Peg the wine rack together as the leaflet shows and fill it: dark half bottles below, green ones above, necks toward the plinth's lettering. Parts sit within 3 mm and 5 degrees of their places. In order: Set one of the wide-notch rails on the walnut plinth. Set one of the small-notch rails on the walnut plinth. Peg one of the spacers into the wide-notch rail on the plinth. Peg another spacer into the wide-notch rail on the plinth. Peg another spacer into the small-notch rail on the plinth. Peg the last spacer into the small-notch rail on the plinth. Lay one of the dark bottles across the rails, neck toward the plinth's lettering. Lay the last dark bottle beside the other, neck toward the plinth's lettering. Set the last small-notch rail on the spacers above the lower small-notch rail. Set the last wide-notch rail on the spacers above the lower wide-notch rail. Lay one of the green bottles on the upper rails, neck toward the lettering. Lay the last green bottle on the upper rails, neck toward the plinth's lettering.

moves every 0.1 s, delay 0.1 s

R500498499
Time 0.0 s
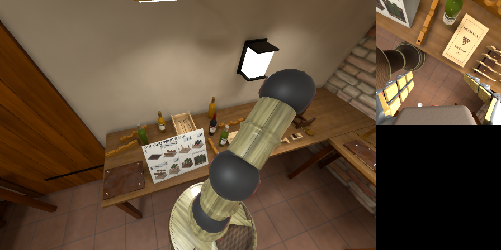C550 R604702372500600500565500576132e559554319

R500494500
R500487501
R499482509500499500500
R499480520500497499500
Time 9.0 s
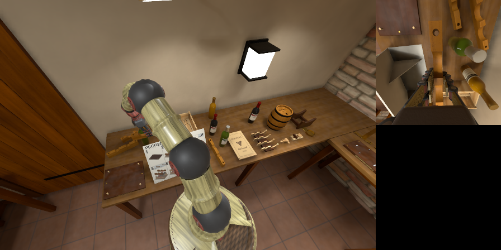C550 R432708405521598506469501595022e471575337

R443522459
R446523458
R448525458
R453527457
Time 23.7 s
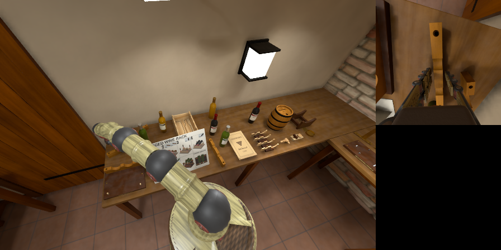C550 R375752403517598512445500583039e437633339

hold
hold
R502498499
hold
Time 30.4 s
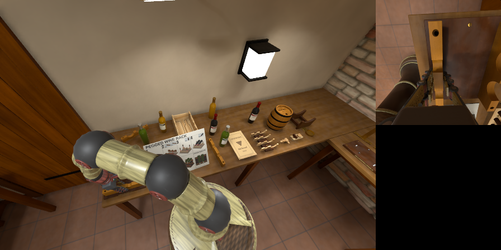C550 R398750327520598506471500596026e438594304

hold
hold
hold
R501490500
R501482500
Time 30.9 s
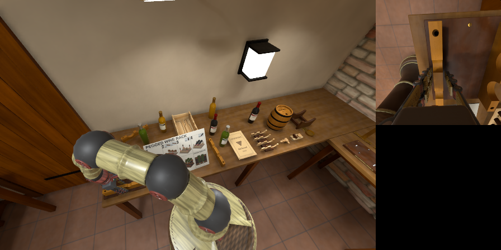C550 R398750327520598506471500596037e438594304

R502472502
R505467505
R507465518500501501500
R511468532500502501500
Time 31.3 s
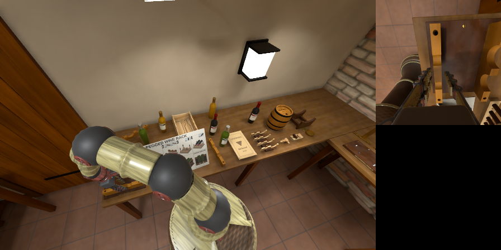C550 R398741328519598506470500596037e442587304

R515474546500503502500
R517478555499504503500
R518481560499505504500
R517483562500506504500
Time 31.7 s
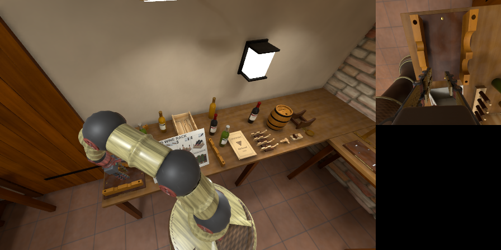C550 R403730345516599504474500597037e450579313

R516485562500506504500
R516487561500505504500
R518487562501505504500
R524490560500505504500
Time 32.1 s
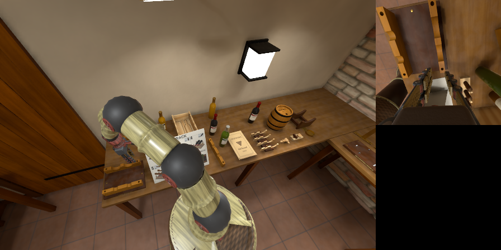C550 R409724371510599502482500598037e458578325

R534492554500505504500
R543495548500505504500
R549498542501505504500
R550501537500505504500
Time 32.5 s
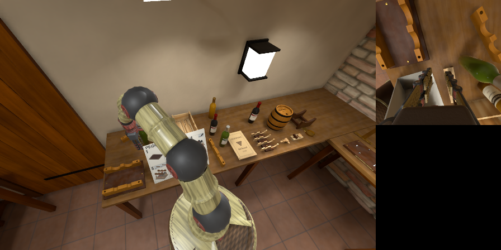C550 R422721393505600500489500599037e469578336

R546506530500504503500
R540511524500503502500
R528518516
R517520509
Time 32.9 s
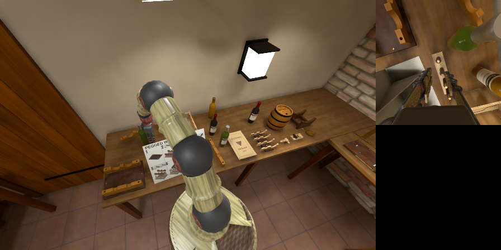C550 R440724407500600500495500600037e479579345

R508519502
R502514500
R500507498
hold
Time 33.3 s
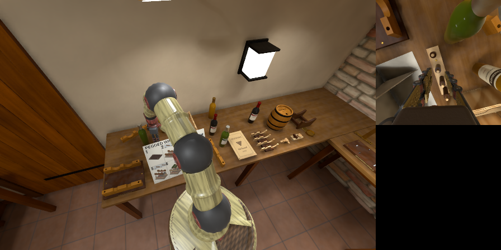C550 R445732410500600500496500600037e480584349

R501498498501500500500
hold
R500498499
hold
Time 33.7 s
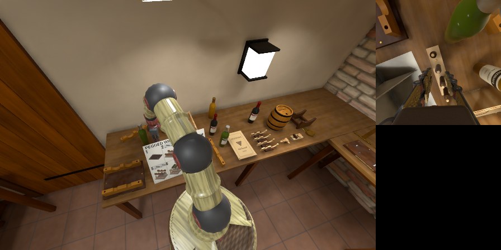C550 R445733409500600500495500600037e480585349

hold
R500498498
R499498497
hold
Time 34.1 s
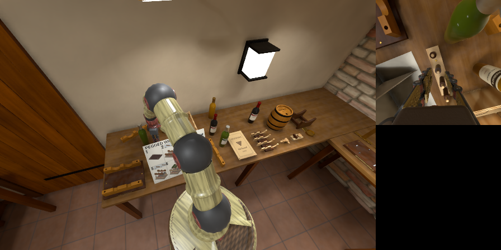C550 R445733409500600500495500600037e480585349

hold
hold
R501505499
R501513499
R501522499
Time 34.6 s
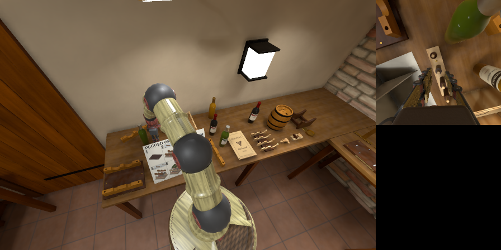C550 R444734409500600501495499600037e479585349

R500525499
R500526498
R500522498500501500464
R501515498
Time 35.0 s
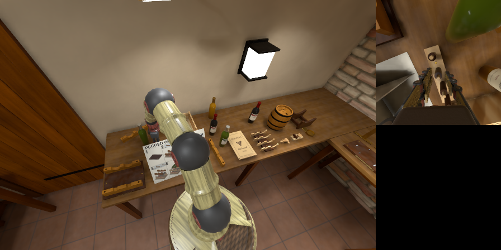C550 R444744409500600500496500600037e477593353

R501508499
R500502499
hold
R500499498
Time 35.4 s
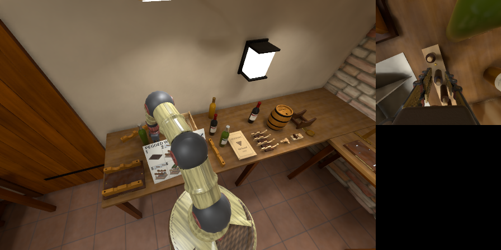C550 R445749409500600500496500600036e477596354

hold
hold
hold
hold
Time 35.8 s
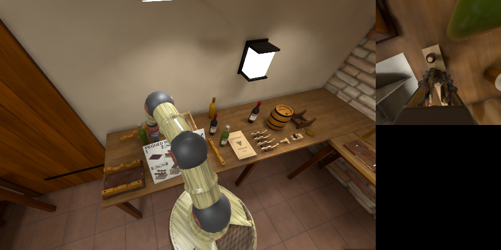C550 R444749409500600500496500600020e476596354

hold
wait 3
R501499498
hold
hold
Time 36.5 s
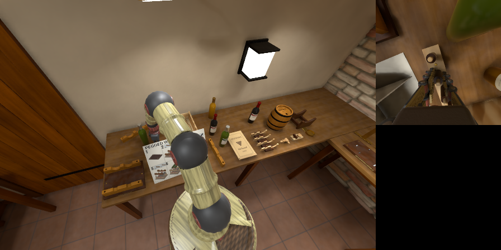C550 R444749409500600500496500600020e476596354

R501492498
R501484498
R501473498
R500465497500501500500
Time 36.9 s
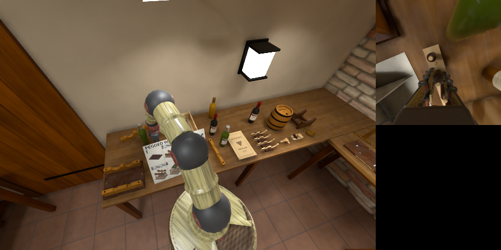C550 R445746409500600500496500600020e477594353

R499457493501506500500
R497453487500511500500
R491453479500516500500
R482458471499519500500
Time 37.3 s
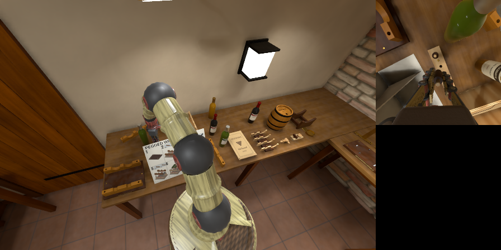C550 R444729406500600501507499600020e480582347

R470466468499520499500
R461475469499520499500
R454483470499520500500
R453490471500520501500
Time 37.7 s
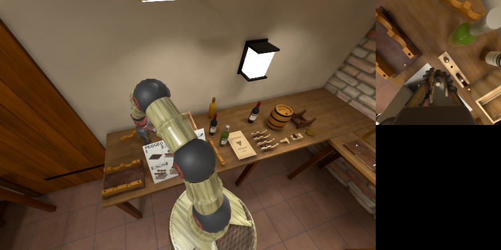C550 R431717394501600501535499594020e476572337

R457499468500519501500
R464508464500519500500
R475516464500517501500
R485522468500514501500
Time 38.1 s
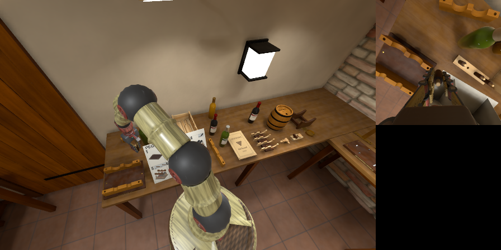C550 R414718380501600501559499581020e468572329

R495524476499509501500
R499523485
R501519494499501501500
R501514498
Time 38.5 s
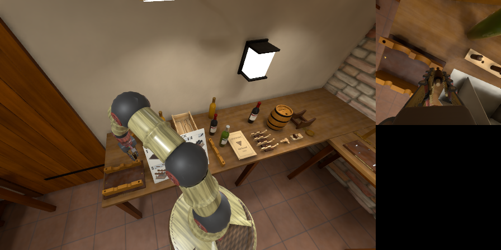C550 R412728371500600500568500574020e463577328

R501506500
hold
hold
hold
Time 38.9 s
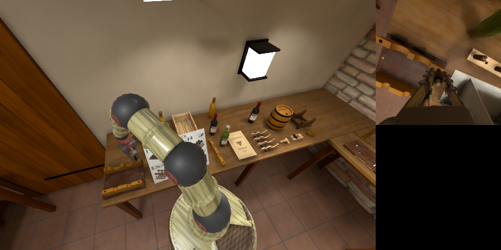C550 R411731371500600500568500574020e461579328

hold
hold
R502499501
hold
R502498501
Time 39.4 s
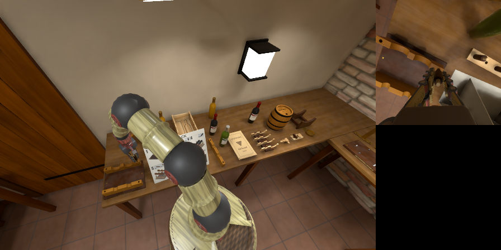C550 R411731371500600500568500574020e461579328

hold
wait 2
R502500500
R502502499501501500500
R501503499
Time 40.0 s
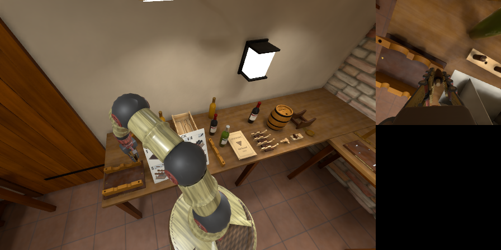C550 R412731372500600500568500573020e461579329

R501504499
R501504500
R502505500
R502504500
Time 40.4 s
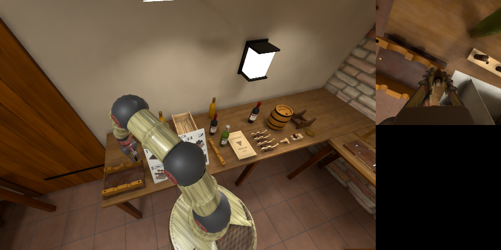C550 R412733371500600501568499573020e461581329

R502505500
R501505500
R501504500
R501504500
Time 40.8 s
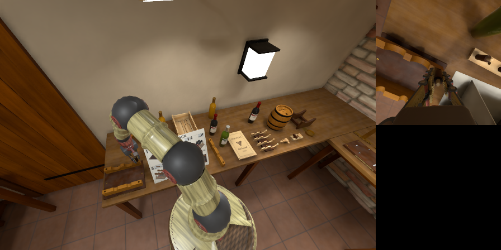C550 R412736371500600500568499573020e460583329

R502504500
R502503499
hold
hold
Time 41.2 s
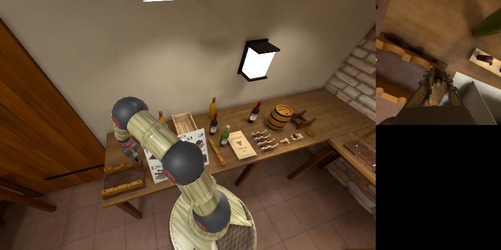C550 R412737371500600501568500573020e459584330

R502500500500500500516
R502499500
hold
hold
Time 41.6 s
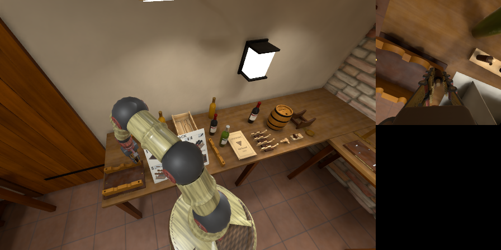C550 R412737372500600501568500573020e459584330

hold
hold
hold
hold
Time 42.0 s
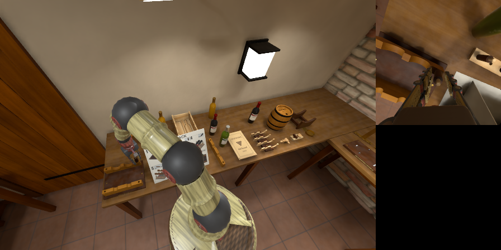C550 R412738371500600501568499573036e459584330

R501492500
R501485500
R501476500
R502471501
R504464505500498500500
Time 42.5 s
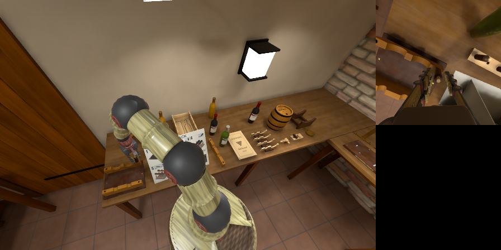C550 R412733371500600501568499573036e461580328

R507462512499496500500
R513466524499493500500
R520476535500492500503
R524488543500492500500
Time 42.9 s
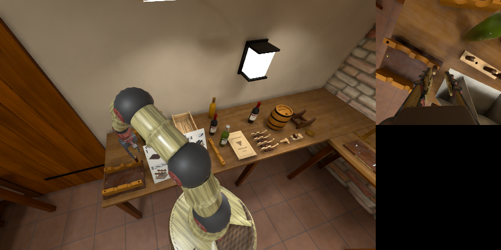C550 R414719377500600500564500577036e467572328

R526498546500492500500
R527509542500491499500
R526516538500491500500
R522521530501493500500
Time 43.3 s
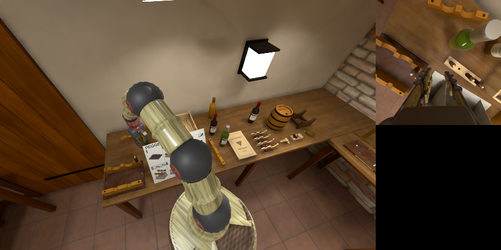C550 R424717394500600500554500584038e472575336

R518523523501495500500
R511522514501496500500
R506521507
R502516502
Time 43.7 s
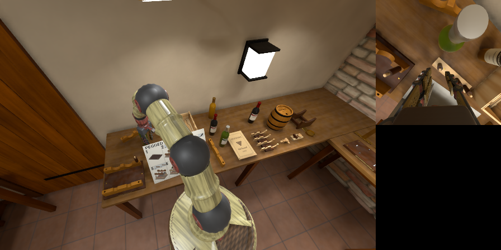C550 R431727404500600499547501588039e474582344

R502512499
R500505499
hold
hold
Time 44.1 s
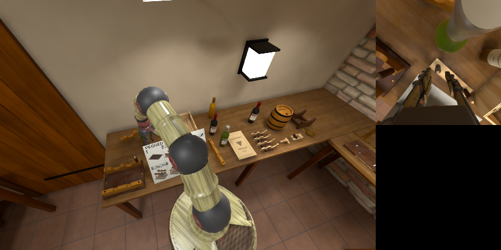C550 R432733405500600500547500588039e473586347

hold
hold
hold
R500498497
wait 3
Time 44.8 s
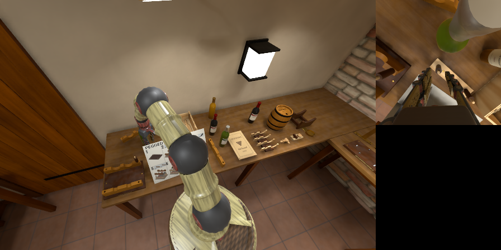C550 R431733405500600500547500588039e473586346

R501505499
R500513500
R500522499
R500525500501499500500
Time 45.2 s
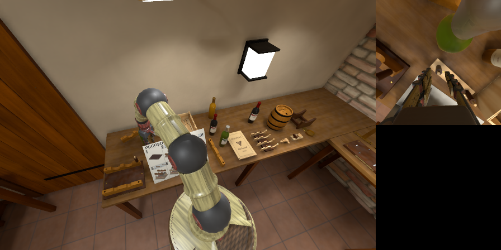C550 R431737405500600500547500588039e472588348

R501526499
R501522499501500500461
R501515499
R501508499500500500500
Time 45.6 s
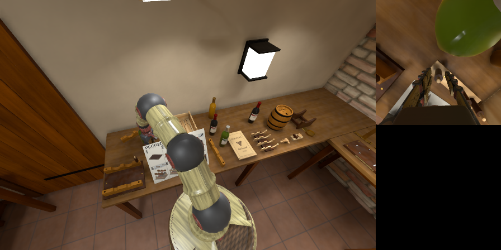C550 R432748405500600501546499589039e470596350

R501503499
hold
R500498499
hold
